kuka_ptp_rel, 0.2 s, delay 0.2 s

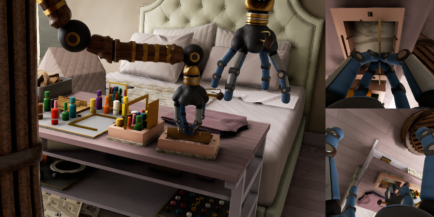R joints 102 71 -107 127 65 -89 -62, 414 -502 326, 0 0 -100, 0 100 0, 195, tips 0 -110 179, 109 0 179, 0 109 179, -109 0 179. L joints -34 27 -12 63 4 -87 114, 589 -193 87, 4 -1 -100, -35 -94 -1, 3, tips 0 11 176, 11 -1 177, 1 -11 177, -10 1 176. Torso joints 616. Base. Camera -594 -1002 553, 76 60 -26, 63 -77 6

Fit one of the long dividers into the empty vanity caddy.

L: PTP_REL {A1 -0.20, A2 0.29, A3 0.06, A4 -2.12, A5 0.03, A6 1.82, A7 -0.01}
L: GRIP(0.0)
